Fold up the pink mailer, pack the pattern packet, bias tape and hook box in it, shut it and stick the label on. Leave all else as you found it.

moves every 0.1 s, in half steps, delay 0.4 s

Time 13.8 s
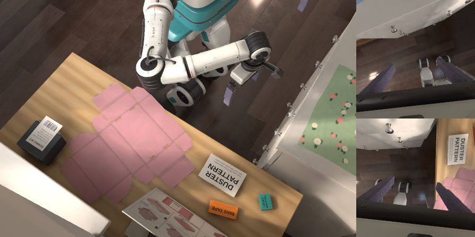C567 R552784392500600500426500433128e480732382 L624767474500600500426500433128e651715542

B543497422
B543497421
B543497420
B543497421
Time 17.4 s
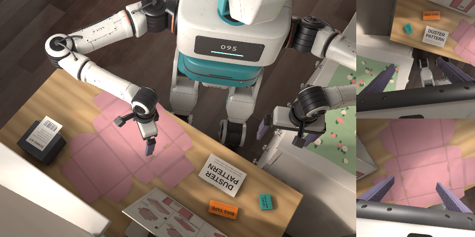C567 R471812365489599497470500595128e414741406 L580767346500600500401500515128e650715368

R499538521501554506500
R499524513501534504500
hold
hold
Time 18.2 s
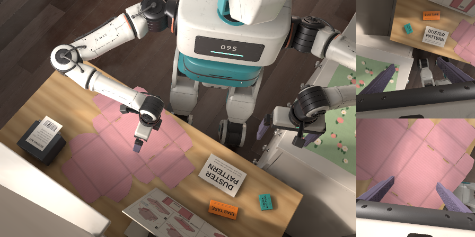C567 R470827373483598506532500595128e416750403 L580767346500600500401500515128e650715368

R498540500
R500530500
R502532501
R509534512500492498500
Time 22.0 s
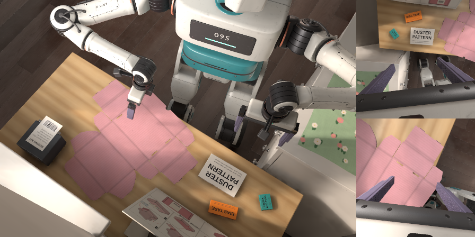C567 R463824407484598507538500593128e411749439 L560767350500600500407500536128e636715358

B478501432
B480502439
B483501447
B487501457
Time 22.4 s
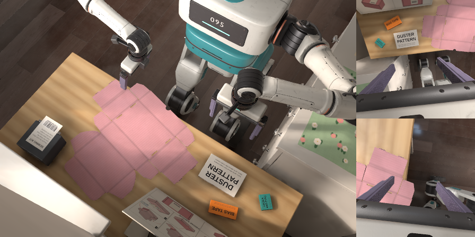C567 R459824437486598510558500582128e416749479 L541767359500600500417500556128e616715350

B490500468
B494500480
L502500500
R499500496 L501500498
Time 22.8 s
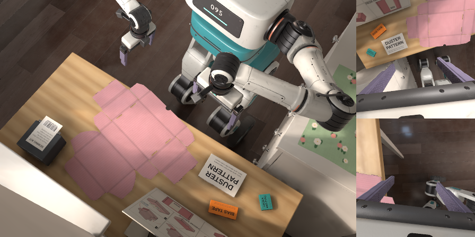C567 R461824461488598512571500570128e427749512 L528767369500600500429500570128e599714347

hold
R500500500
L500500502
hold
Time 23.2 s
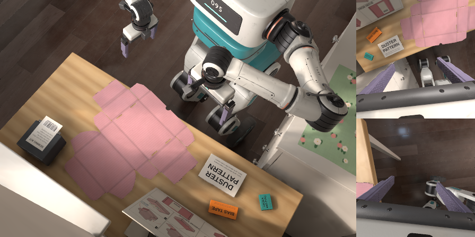C567 R462824467488598513575500566128e433749523 L524767372500600500432500573128e593714346

hold
R494502458498474499484 L481530480500500500481
R487504417495448497465 L461560458500500500460
R485504394493440496500 L447578445500500500460
R484504390493438496460 L443582444500500500460
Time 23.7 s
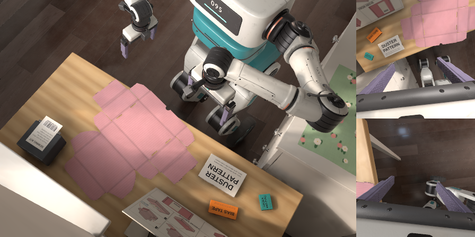C567 R462824466488598513575500567128e432749522 L524767372500600500432500573128e593715346

R483506385493436496474 L442584443498500500460e464528495
R483506376493438496471 L442586441499500502460
R484504372494438493500 L442586441499500502460
R481504371494438493478 L442586441498498500460
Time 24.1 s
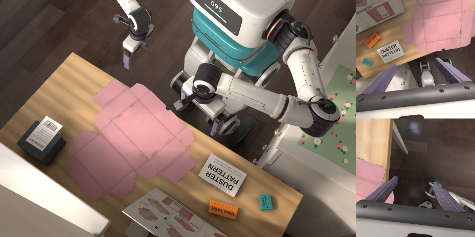C567 R460824451488599506551501586098e431749512 L517778365500600501432500573109e589720344

R482506373494438493500 L442586441498498500460
R482506374496438493482 L442586441499500502460
R483504383496438493500 L444586444499500502460
R484504395497438495488 L451584453499500502460
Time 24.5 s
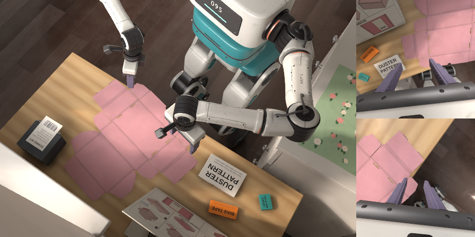C567 R457826425491600497505503600051e432750495 L505797352501600501432500573071e579727343

R486504411499444494500 L460574463499500502480
R489504426499454496500 L471560474
R494502458498474499500 L484534486
L493510496
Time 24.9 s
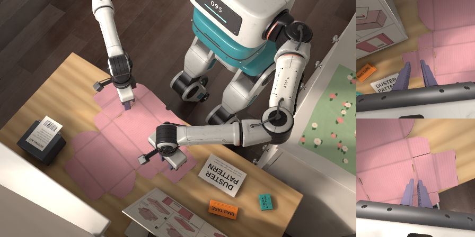C567 R453827397500600493459506591012e438751475 L493816339501600501431500573020e566737345

R498500500
R500502500500500500500
hold
hold
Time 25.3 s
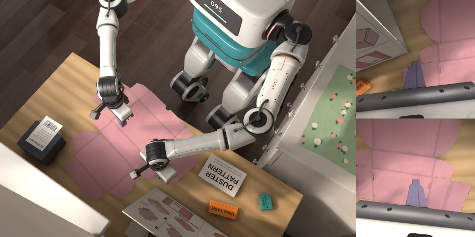C567 R451828382506600494432509573000e447752461 L486829333501600501431500573000e557745349

R499520502 L498522500
R497542503 L496544501
R498554500 L497540503
R500548498 L498520500
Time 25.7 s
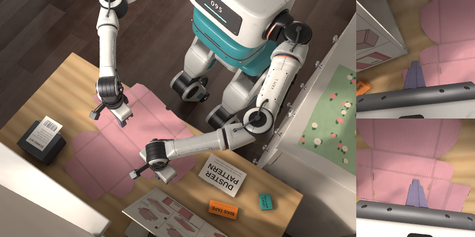C567 R451828382506600494432509572000e447752461 L486829333500600500431500573000e558745349

R502530500 L497508505
L492506508
L491504504
L492500502
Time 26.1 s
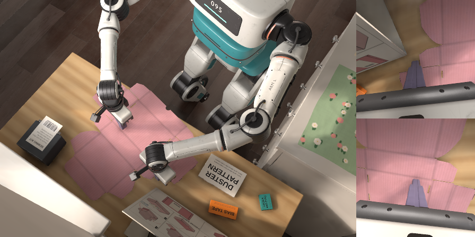C567 R451835382506600494432509573000e448756461 L485835333500600500431500573000e556748350

L493490504
L491480504
L486472510
L481468515
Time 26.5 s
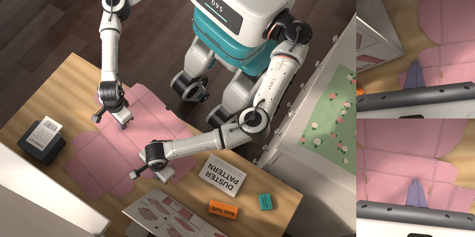C567 R451835382506600494432509573000e449756460 L485836334500600500431501573000e555749350

L478470520
L474476521
L480488518
L488502509
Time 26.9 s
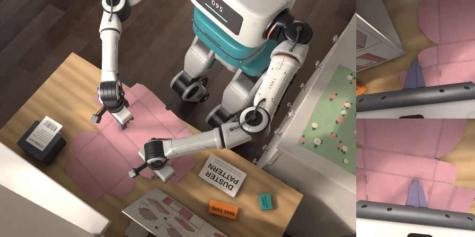C567 R451835382506600494432508573000e449756460 L485832335501600499431501573000e555747350

L507520488
L522534472
L519546477e517514494
L506546490
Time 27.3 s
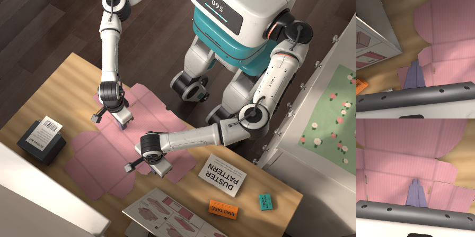C567 R450835382505600494432508573000e449756460 L482826337501600499431502572000e554744351

L493530504
L486508510502500501500
L486490510511500510500
L486478512522500521500
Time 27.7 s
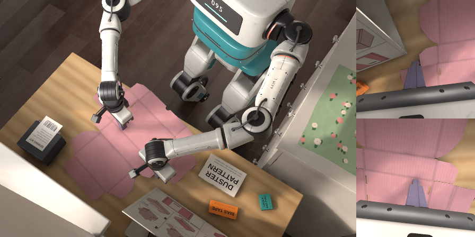C567 R450835382506600494432508573000e449756460 L486832334500600500431500573000e556747349

L480476518527500526500
L476480520527500524500
L473490525524500523500
L472502528521500517500
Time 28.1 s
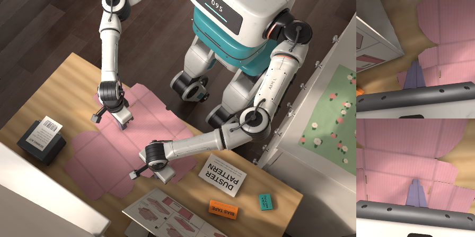C567 R450835382506600494432508573000e449756460 L484834335497600503431496573000e557748349

L475508523513500509500
L478506520
L483486515495500495500
L484470510489500490500
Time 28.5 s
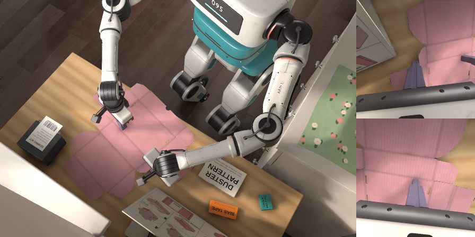C567 R450835382506600494432508573000e449756460 L480829339479595522435469569000e565751346

L474478521489500488500
L465500534489500490500
L465522534
L471536526500500498500
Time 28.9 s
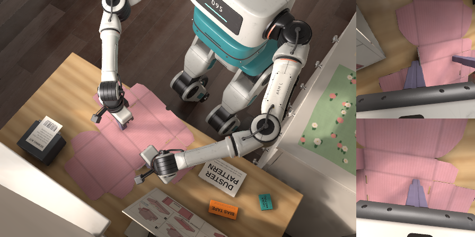C567 R450835382506600494432508573000e449756460 L476829344476594526436465568000e563752347

L480546518
L486548512
L493532504
L498508499
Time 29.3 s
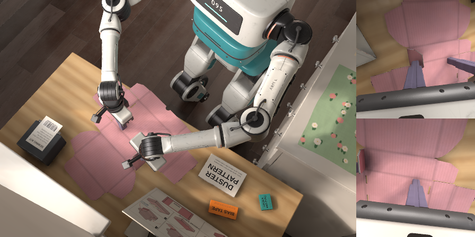C567 R450835382506600494432509573000e449756460 L470827351482597518434474570000e555749351

L506488499497500497500
R502524500 L518466497492500492500
R502504500 L536458497486500487500
R507482502 L555464496486500485500e522450482
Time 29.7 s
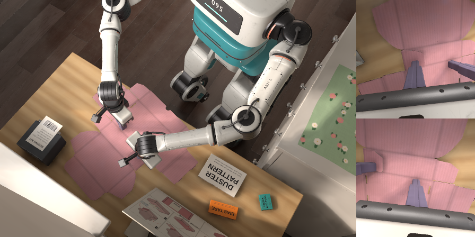C567 R450835382506600494432508573000e449756460 L467834354482597519434474570000e551753353

R528476522 L576480489486500485500
R546484544 L591496477486500487500
R547500548 L594506464491500490500
R536510536 L591508452494500493500
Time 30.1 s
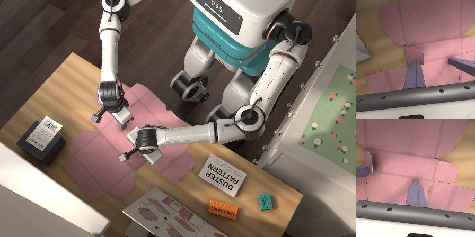C567 R451835382506600494432508573000e449756460 L471828353488598512432483571000e553747351

R521530519 L588510447497502495500
R508542506 L586512449497502495500
R502530500 L581514453
R502528500 L570516457
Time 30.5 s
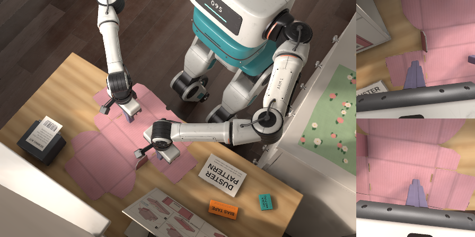C567 R459832390506600493432509572000e443755467 L490826349497600503431496572000e565741346

L541514473
hold
hold
L497502497
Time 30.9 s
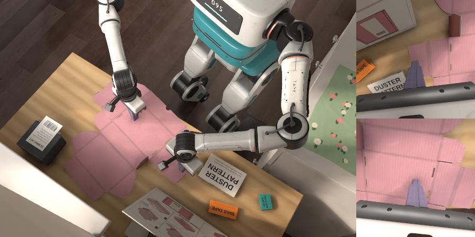C567 R461836392506600493432509573000e443756469 L509828338499600500432500573000e581740342

hold
L498512499
L494532501
L494538500
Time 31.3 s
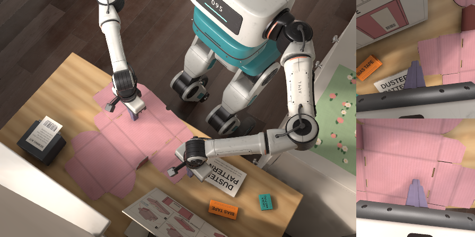C567 R461836392506600494432509573000e443756469 L514829335500600500432500573000e586741341

L496528499
L496516501
L493508506
L491502506
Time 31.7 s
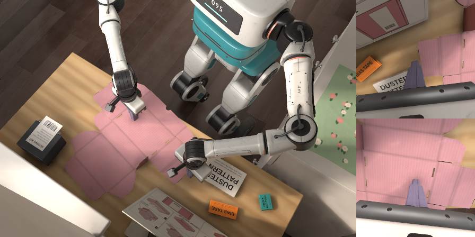C567 R461836392506600494432508573000e443756469 L514832335500600500432500573000e585742342

hold
L494496501
L493486504
L489476507
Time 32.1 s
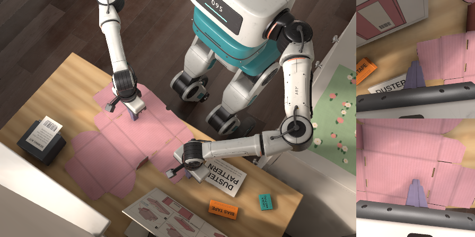C567 R461836392506600494432508573000e443756469 L513836336500600500432500573000e584744342

L486470512
R502528500 L482468517
L477472522
Re502514501 L476482520e488486501
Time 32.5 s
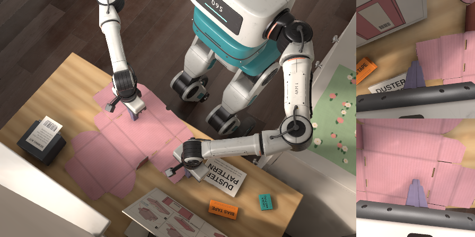C567 R461836392505600494432508573000e443756469 L513835336500600499432501573000e583744342

L481494515
L496510501
L515526480
L522540474
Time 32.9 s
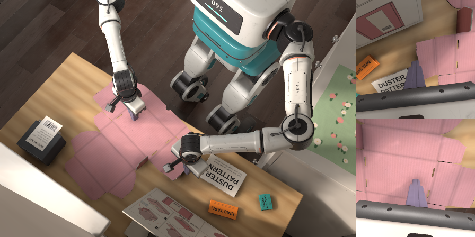C567 R461836392505600494432508573000e443756469 L511828338501600498431502573000e583741342

L512548482
L499540496
L490518509
L486496512507500504500
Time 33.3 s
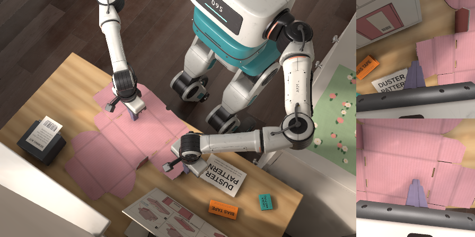C567 R461836392506600494432508573000e443756469 L512828337501600499432501573000e583740342

L488482509519500516500
L483476515525500525500
L479476522527500526500
L472482528527502524500
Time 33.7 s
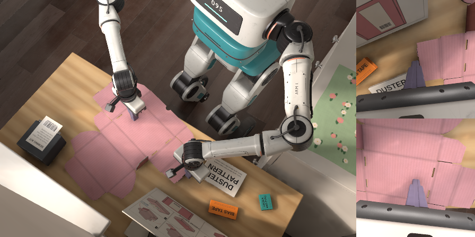C567 R461836392506600494432508573000e443756469 L513835336500600500432500573000e583744342

L467496533526502522500
L462506538519500518500
L471514530
L479496522500500500500
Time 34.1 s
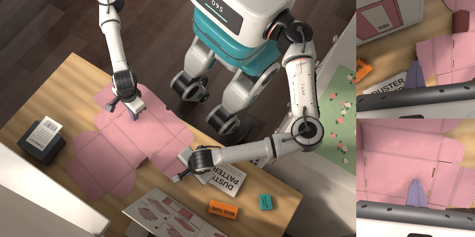C567 R461836392505600494432508573000e443756469 L511830338486598515433479571000e592745341

L485474514494500491500e477474498
L480472518489500488500
L468490529489502490500
L462512537494502493500
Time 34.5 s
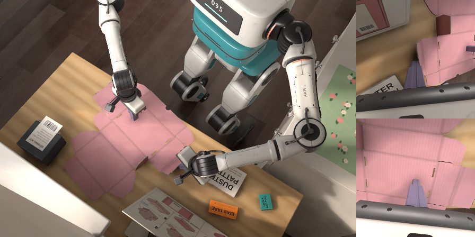C567 R461836392506600494432508573000e443756469 L505830344474593526436463568000e593748342

L465530534497500497500
L483536515497500497500
L506532490495500495500
L520524474492500492500
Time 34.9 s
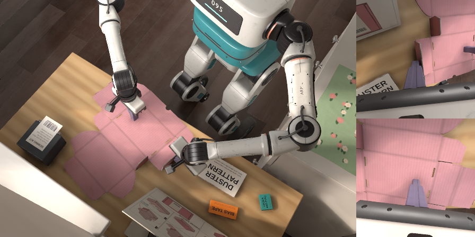C567 R461836392505600494432508573000e443757469 L501826348481596520435472570000e587743342

L526520471489500488500
L524518471486500485500
L517518477483500484500
L509516485486500485500
